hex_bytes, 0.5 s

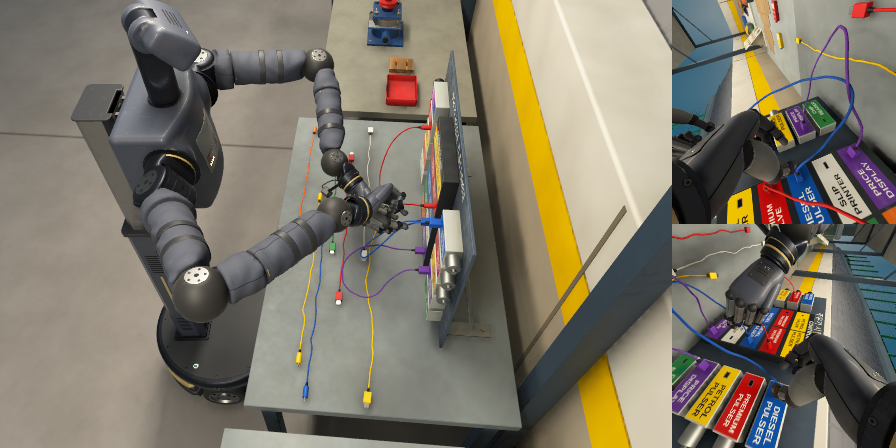R 154 914 745, 82 57 -7, 8 0 100, 14, tips 15 26 124, 15 67 125, 6 44 74, -10 40 66, -21 39 59. L 149 1050 841, 89 44 -10, 13 -3 99, 14, tips 15 -27 125, 15 -67 125, 7 -44 74, -10 -40 66, -21 -39 59. Base. Camera 1260, 0 78 62, 100 0 0

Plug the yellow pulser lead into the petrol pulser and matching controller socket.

8117E9800817801811D978027F480480080080080080080080080080080080080081D80C7DC7E68017F3DA180180E8008027ED7FD800800800800800800800800800800800800
